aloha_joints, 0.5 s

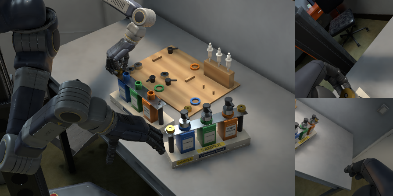R joints 107 57 -40 99 81 -108 -35, 271 -522 384, 0 0 -100, 98 20 0, 96, tips 15 -12 123, 21 106 124, 4 106 125, -13 107 122, -28 104 102. L joints 44 62 -105 90 93 -96 -123, 311 164 142, 0 0 -100, 99 11 0, 19, tips 18 -30 125, 24 -65 125, 5 -62 124, -10 -42 56, -22 -41 51. Torso joints 704. Base. Camera 212 -1287 1160, 10 77 -63, 98 -19 -7
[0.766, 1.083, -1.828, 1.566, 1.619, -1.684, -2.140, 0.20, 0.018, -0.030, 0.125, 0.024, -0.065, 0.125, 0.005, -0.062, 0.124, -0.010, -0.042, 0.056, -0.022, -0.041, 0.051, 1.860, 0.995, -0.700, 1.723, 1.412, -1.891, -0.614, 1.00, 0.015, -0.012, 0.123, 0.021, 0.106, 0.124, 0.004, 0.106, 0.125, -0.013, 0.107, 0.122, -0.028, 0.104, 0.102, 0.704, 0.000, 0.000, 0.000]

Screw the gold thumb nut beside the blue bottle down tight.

[0.802, 1.072, -1.822, 1.567, 1.624, -1.671, -2.102, 0.27, 0.018, -0.026, 0.125, 0.024, -0.069, 0.125, 0.005, -0.066, 0.124, -0.010, -0.041, 0.056, -0.021, -0.041, 0.051, 1.860, 0.995, -0.701, 1.725, 1.412, -1.891, -0.613, 1.00, 0.015, -0.012, 0.123, 0.021, 0.106, 0.124, 0.004, 0.106, 0.125, -0.013, 0.107, 0.122, -0.028, 0.104, 0.102, 0.704, 0.000, 0.000, 0.000]
